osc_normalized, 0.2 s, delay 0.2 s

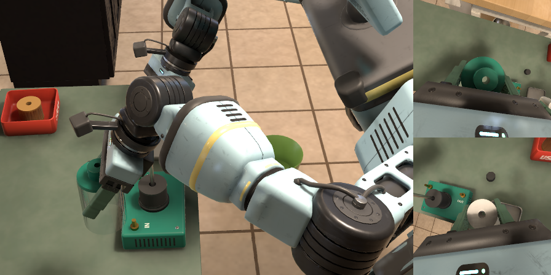R 521 -75 935, 50 21 -84, 38 -92 0, 53. L 609 235 1053, 54 -2 -84, -5 -100 -1, 68. Base. Camera 505 934 1786, -8 -74 -67, -99 11 0

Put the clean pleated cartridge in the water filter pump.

[0.014, 0.219, 0.174, -0.002, -0.011, 0.116, 0.12, 0.000, 0.000, 0.000, 0.000, 0.000, 0.000, -0.13, 0.000, 0.000, 0.000]
